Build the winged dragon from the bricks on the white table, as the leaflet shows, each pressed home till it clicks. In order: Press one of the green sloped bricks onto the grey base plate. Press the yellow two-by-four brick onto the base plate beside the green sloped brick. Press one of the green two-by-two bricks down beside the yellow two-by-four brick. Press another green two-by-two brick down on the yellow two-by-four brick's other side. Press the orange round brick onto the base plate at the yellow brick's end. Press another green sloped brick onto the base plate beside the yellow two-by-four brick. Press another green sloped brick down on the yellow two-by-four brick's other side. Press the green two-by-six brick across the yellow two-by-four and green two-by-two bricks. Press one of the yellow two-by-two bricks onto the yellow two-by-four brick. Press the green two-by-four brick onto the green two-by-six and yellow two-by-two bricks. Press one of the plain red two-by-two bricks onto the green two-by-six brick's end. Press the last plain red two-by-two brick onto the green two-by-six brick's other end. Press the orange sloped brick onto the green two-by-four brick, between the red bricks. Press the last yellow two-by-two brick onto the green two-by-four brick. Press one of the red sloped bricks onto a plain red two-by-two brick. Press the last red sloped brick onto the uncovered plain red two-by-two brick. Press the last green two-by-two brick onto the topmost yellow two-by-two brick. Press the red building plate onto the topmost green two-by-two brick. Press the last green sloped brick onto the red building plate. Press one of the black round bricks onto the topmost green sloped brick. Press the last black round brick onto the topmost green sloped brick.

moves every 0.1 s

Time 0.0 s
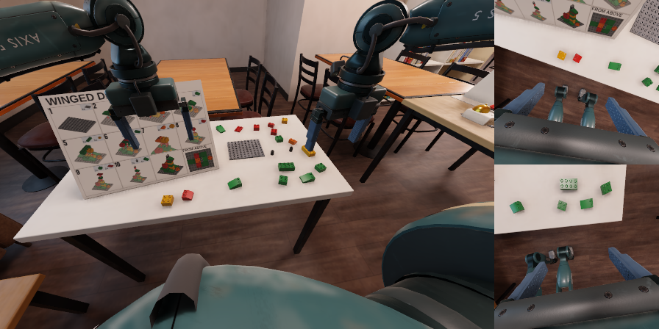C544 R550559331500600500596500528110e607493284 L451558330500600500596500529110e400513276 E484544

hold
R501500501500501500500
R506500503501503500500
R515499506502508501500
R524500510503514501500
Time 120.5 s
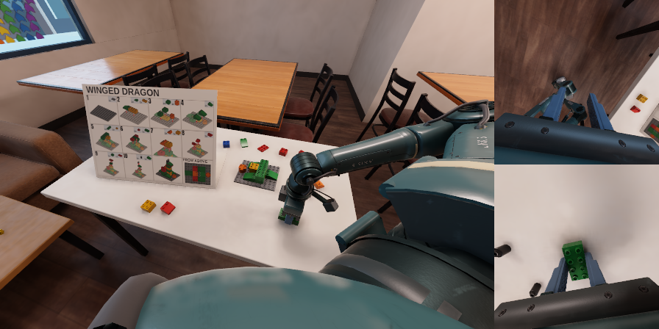C544 R533622319501600501461501408030e602539314 L391565245500600500509500600040e397485175 E470544

R500492500
R500482501
R497472506500499500500
R493467513
R487471528500498500500
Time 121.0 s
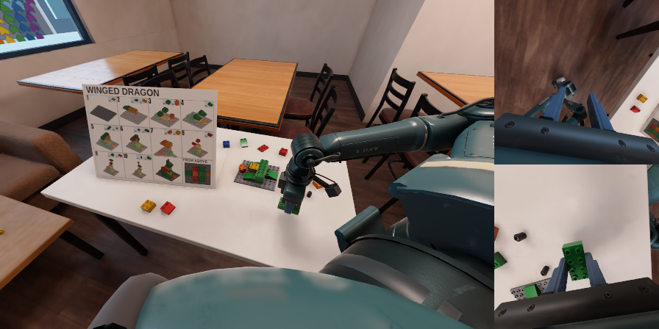C544 R531610323501600501462501407030e604537313 L391565245500600500509500600040e397485175 E470544

R480479542500497500500e479487521 Le500500499
R476486550500497499500
R476491552500497500500
R476495551500496500500
R476497551501496500500
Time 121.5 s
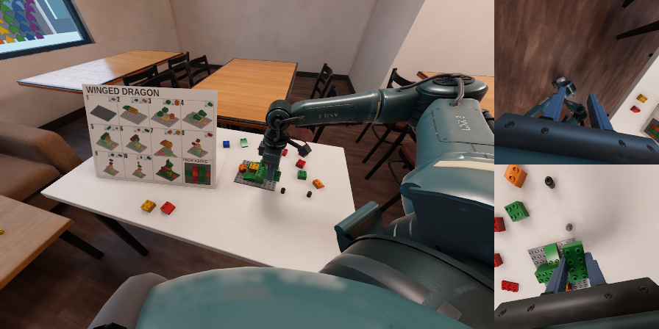C544 R518603350501600500468500405030e589532325 L391565245500600500509500600040e397485175 E470544

R476502550501497500500e465497520
R478507545501497501500e466498517
R486510530
R494510514
R499507505
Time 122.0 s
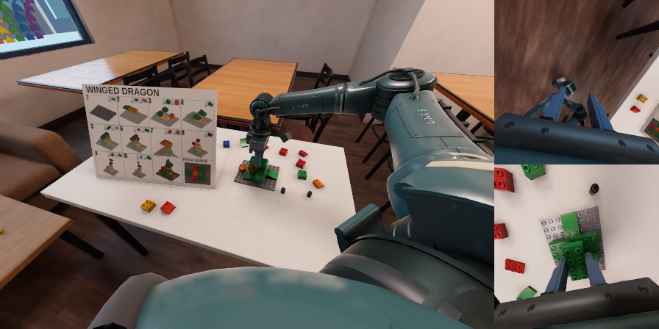C544 R510607366500600500471500404030e575532333 L391565245500600500509500600040e397485175 E470544

hold
hold
hold
R500504500
R500507499
R500507499
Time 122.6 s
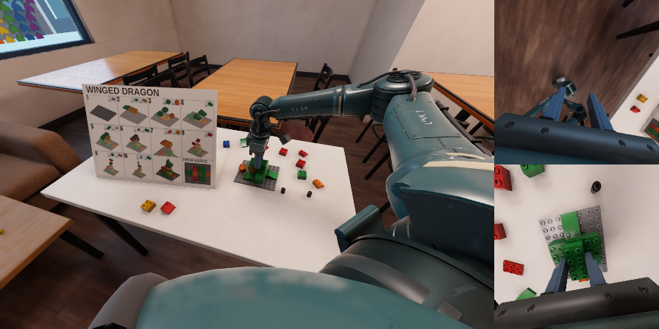C544 R511609366500600501471501404030e575533333 L391565245500600500509500600040e397485175 E470544

R499504500
R499503501
R500504500
R500507500
R500511500
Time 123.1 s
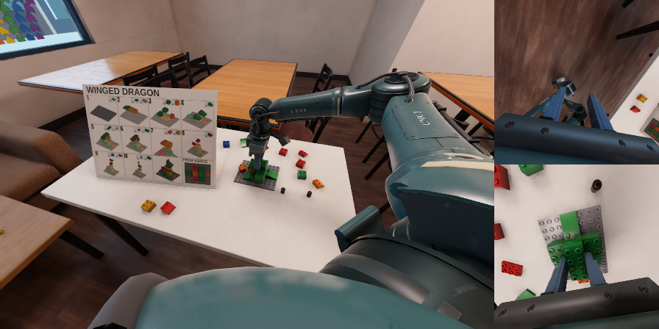C543 R510610367500600501471501404030e574533334 L391565245500600500509500600040e397485175 E470544

R500514500
R500516500
R501515500
hold
hold
R500508500
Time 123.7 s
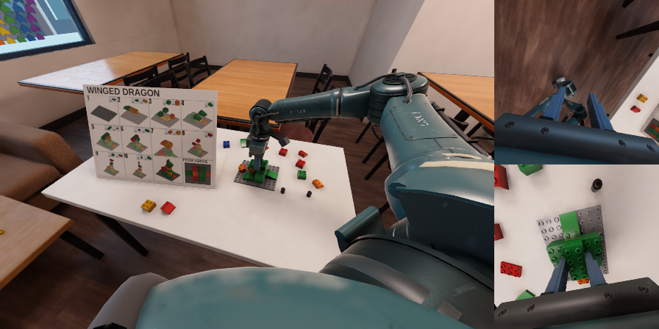C543 R510611367500600501471501404030e574534334 L391565246500600500509500600040e397486175 E470544

R500502500500500500510
R500500500500500500503
R500499500500500500504
R500498500
R500496500
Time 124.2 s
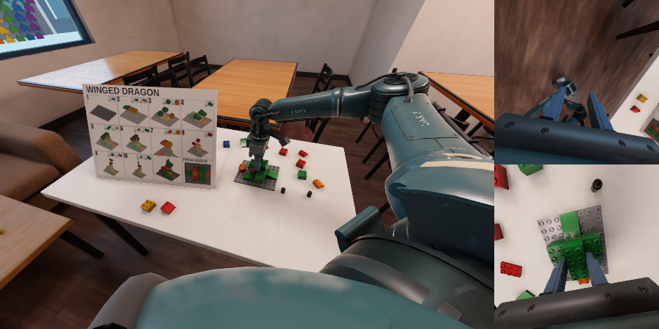C544 R510610367501600501471501404033e574534333 L391565245500600500509500600040e397485175 E470544

R500489500
R502482502500498500520
R509476510500488500500
R518475520500477500500
R528484531500467500500
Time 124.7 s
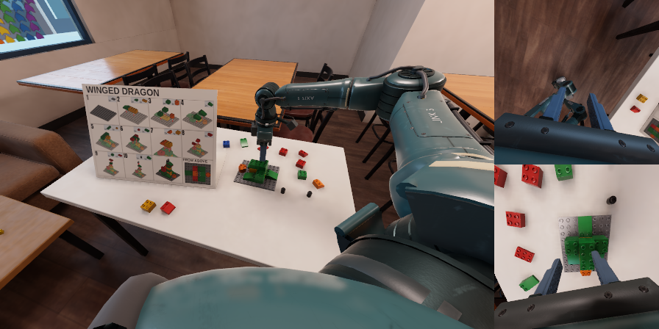C544 R516600373500600501495501400053e577531332 L391565245500600500509500600040e397485175 E470544

R536497538500459499500
R538507540500455499500e501504500
R537511540500455500500e497506502
R535517539500455500500e492510504
R534525537500456500500e486513506
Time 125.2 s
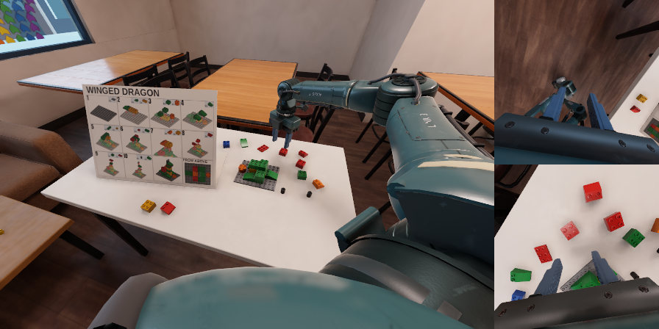C544 R534604392500600499563499423053e577534332 L391565245500600500509500600040e397485175 E470544

R525527527501466500500e486514506
R513524514501478499500e489514505
R504515505501489499500
R500506501501496500500
R500501500
